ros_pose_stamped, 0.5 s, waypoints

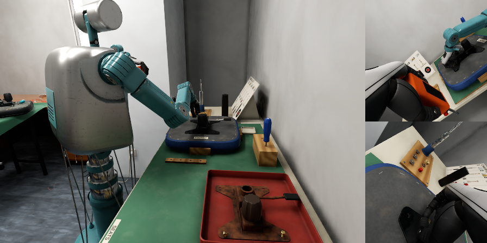R 586 -76 96, 7 -16 -98, 91 42 -1, 0, tips 18 37 106, 19 51 108, 7 44 64. L 416 252 347, 15 -15 -98, -69 69 -21, 36, tips 16 -22 124, 21 -73 126, 5 -74 125. Base. Camera -257 -992 492, 59 74 -32, 77 -64 -5
right_pose: {position: {x: 0.5861, y: -0.0765, z: 0.0959}, orientation: {x: 0.537, y: 0.839, z: -0.050, w: 0.073}}
right_gripper: {position: 0.0000}
right_thumb: {thumb_x: 0.0182, thumb_y: 0.0368, thumb_z: 0.1064}
right_index: {index_x: 0.0194, index_y: 0.0512, index_z: 0.1078}
right_middle: {middle_x: 0.0066, middle_y: 0.0445, middle_z: 0.0643}
left_pose: {position: {x: 0.4156, y: 0.2521, z: 0.3471}, orientation: {x: -0.383, y: 0.918, z: -0.097, w: 0.041}}
left_gripper: {position: 0.0361}
left_thumb: {thumb_x: 0.0158, thumb_y: -0.0220, thumb_z: 0.1242}
left_index: {index_x: 0.0214, index_y: -0.0725, index_z: 0.1260}
left_middle: {middle_x: 0.0047, middle_y: -0.0737, middle_z: 0.1253}
base: {forward: 0.0000, left: 0.0000, turn_left: 0.000}

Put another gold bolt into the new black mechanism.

right_pose: {position: {x: 0.5810, y: -0.0666, z: 0.0906}, orientation: {x: 0.519, y: 0.808, z: -0.151, w: 0.236}}
right_thumb: {thumb_x: 0.0178, thumb_y: 0.0392, thumb_z: 0.1055}
right_index: {index_x: 0.0201, index_y: 0.0473, index_z: 0.1050}
right_middle: {middle_x: 0.0066, middle_y: 0.0445, middle_z: 0.0651}
left_pose: {position: {x: 0.4153, y: 0.2525, z: 0.3480}, orientation: {x: -0.382, y: 0.918, z: -0.097, w: 0.040}}
left_gripper: {position: 0.0211}
left_thumb: {thumb_x: 0.0194, thumb_y: -0.0520, thumb_z: 0.1142}
left_index: {index_x: 0.0203, index_y: -0.0503, index_z: 0.1194}
left_middle: {middle_x: 0.0051, middle_y: -0.0667, middle_z: 0.1230}
base: {forward: 0.0000, left: -0.0002, turn_left: 0.001}
